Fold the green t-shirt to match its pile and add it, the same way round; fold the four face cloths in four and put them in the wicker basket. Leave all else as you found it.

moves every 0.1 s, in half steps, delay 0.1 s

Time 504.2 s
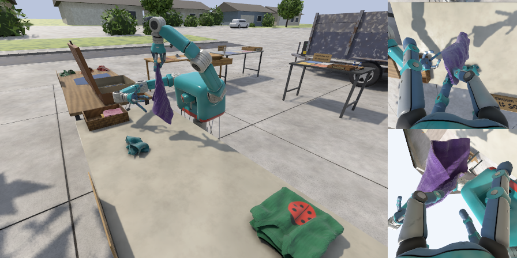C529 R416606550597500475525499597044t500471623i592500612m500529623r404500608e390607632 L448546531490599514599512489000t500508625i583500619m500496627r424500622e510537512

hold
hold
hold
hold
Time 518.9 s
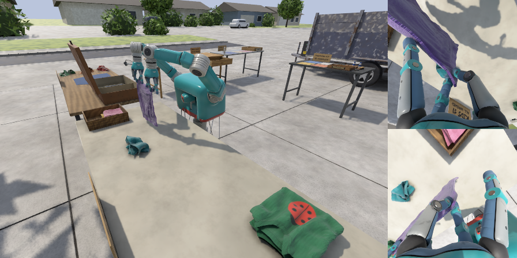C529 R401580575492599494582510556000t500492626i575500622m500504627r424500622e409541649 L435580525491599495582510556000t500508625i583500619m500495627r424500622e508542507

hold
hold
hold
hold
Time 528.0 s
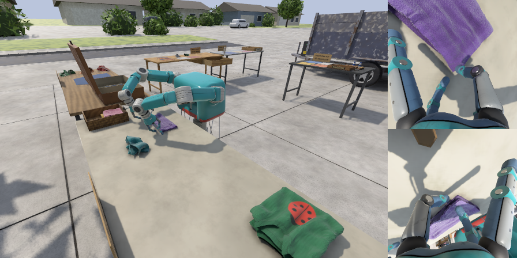C529 R397649573535590524574457552021t500483623i596500609m500517623r404500608e394581628 L436648523535590524574457551020t500517623i597500608m500483623r408500612e486581499

R494468495491500514500 L493468496491500514500e512466502
R498482499 L498482499495500506500
hold
hold
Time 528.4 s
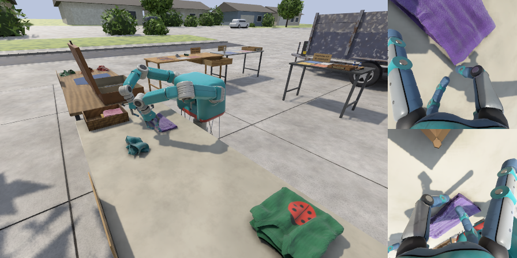C529 R396644572528594519577466553021t500483623i596500609m500517623r404500608e394575630 L434643522528594519577466554020t500517623i597500608m500483623r408500612e488575499

hold
hold
R500496503497498500500t500495500m500505500 L502498501500498500500t500504500m500496500
R502496504497496500500t500487500m500513500 L502496501500496500500t500512500m500488500
R502492507494492500500t500485500m500516500 L506494502497492500500m500488500
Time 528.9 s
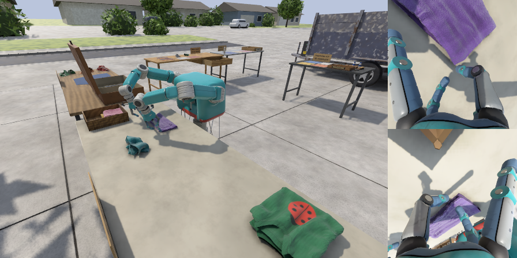C529 R395644572528594519577466555025t500481623i596500609m500519623r404500608e394575631 L434643522528594519577466554024t500519623i597500608m500482623r408500612e488575499

R502488510492488501500m500512500 L509494502496486502500
R503484513489482501500 L512492505494482500500
R503484515486478501500 L513490506493478502500
R503482518484476500500 L515492507490474502500
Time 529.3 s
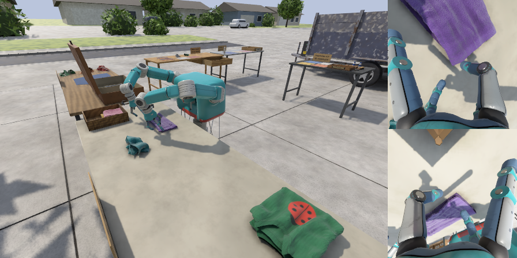C529 R396642574526595515570471565051t500467623i596500609m500532623r404500608e393573635 L436642522525595519570469564044t500529623i597500608m500471623r408500612e490573498

R503480521483474501500 L516494506490470502500
R503482521482472500500 L516492506492470501500
R506484521482470500500 L518492507492470501500
R506486521482470500500 L518494510490470502500
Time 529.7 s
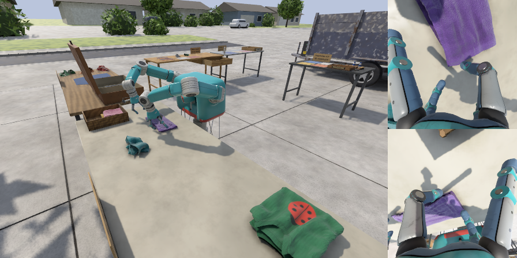C529 R396638578523597507555481581052t500467623i596500609m500533623r404500608e391571644 L439641523520596517555474580045t500529623i597500608m500471623r408500612e494569496

R506488524482472500500 L518496510490470502500
R506490524483472501500 L518496510490470502500e516474503
R508494522482472503500 L517496511492468504500e513472506
R508496522482470503500 L518496513495466503500
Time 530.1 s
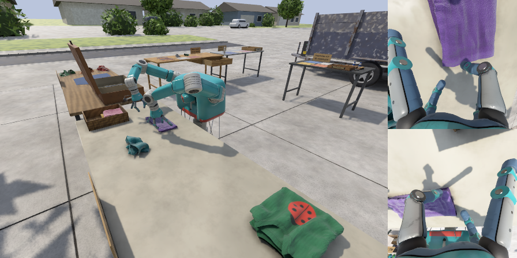C529 R397637582522598499536493593052t500467623i596500609m500533623r404500608e389570653 L442641525515598514535482592045t500529623i597500608m500471623r408500612e498564496

R509498523483470504500 L521498515495464503500
R509498521482470506500 L521500515495464503500
R510496522482470506500 L521502515496464505500
R511496525482470506500 L523502516495466506500
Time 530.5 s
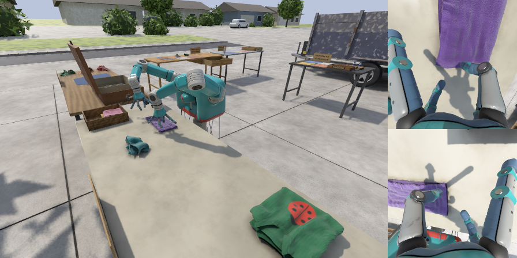C529 R399637587519598490513507599052t500467623i596500609m500533623r404500608e387571662 L446641528508599514509486599045t500529623i597500608m500471623r408500612e502559496

R511498525482470506500 L523504516495464506500
R511498525483470504500 L521504515496464505500
R512498523483470504500 L520504514495464503500e508474515
R513498524482470506500e505502541 L518506513495464503500e503472521
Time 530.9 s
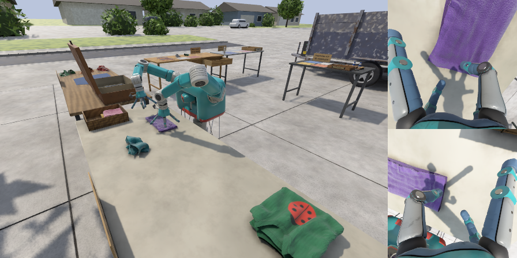C529 R401636592519596481490521597052t500467623i596500609m500533623r404500608e387572672 L450643531501599511483489598045t500529623i597500608m500471623r408500612e506554497

R514498527482470506500 L514508512496466505500
R515496526482470506500 L511512509497468503500
R515498523484470507500 L509514505497470500500
R513498522485472506500 L506516505498474499500
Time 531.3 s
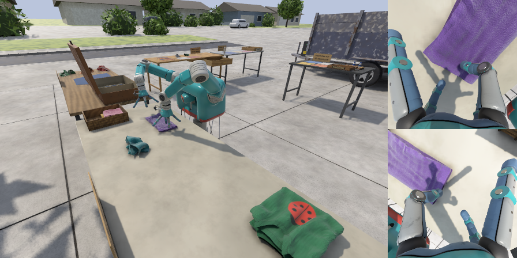C529 R404636597520594473467532589052t500467623i596500609m500533623r404500608e388573681 L453646533496600508459491591045t500529623i597500608m500471623r408500612e507549501

R512498520486476504500 L505520504500480500500
R511498517489480504500 L503518503500486500500
R510498513490484502500 L503516500501488498500
R505498509494490500500 L502510501501492498500
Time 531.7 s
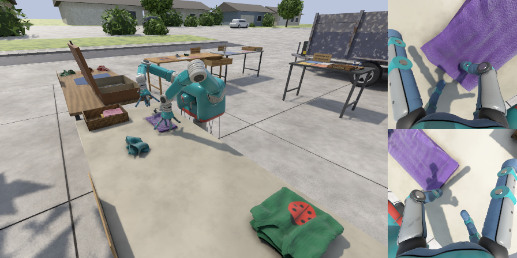C529 R407636601522592467451539578052t500467623i596500609m500533623r404500608e389575689 L454650534495600507446491584045t500529623i597500608m500471623r408500612e504549503

R503498505497496500500 L502504501500494500500
hold
R503496503500498500500 L502498501
hold
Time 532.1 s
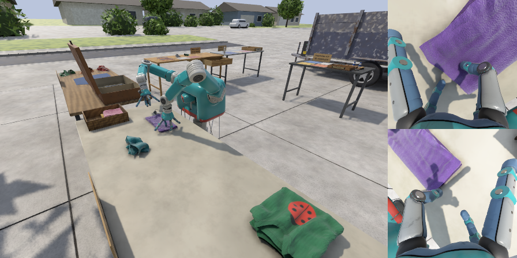C529 R407637601523591466449541575052t500467623i596500609m500533623r404500608e390576691 L454651534495600508443491582045t500529623i597500608m500471623r408500612e503550503

hold
L501506498
L503512497
L503508500
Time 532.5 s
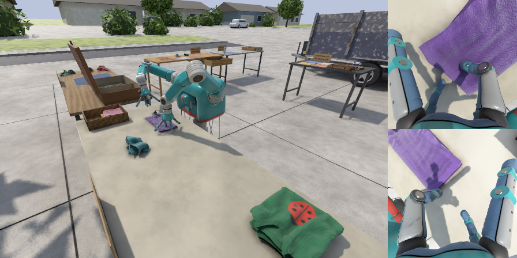C529 R407636602523591466448541575052t500467623i596500609m500533623r404500608e390576691 L454653534495600508443491582045t500529623i597500608m500471623r408500612e502550503

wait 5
L502502501
Lt500501500
L500502500
hold
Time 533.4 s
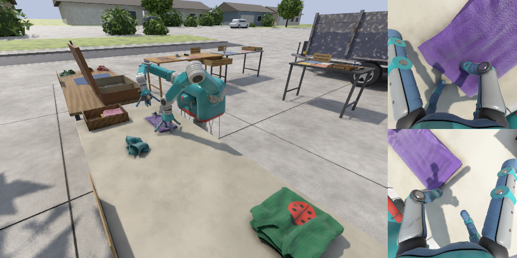C529 R407636602523591466448541575052t500467623i596500609m500533623r404500608e390576691 L454653534495600507443491582045t500529623i597500608m500471623r408500612e502550503

R500498500
hold
L502502501t500497500m500504500
Lt500496500
Lt500495500m500505500
Lt500495500m500504500
Lt500495500m500504500
